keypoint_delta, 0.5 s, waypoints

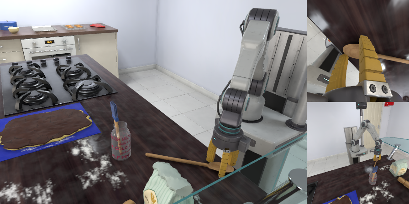R 242 525 582, 0 100 0, -96 0 -29, 57. Camera 533, 2 45 89, 100 -3 0

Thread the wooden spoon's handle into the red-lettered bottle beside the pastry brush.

R500489501482501491514500503
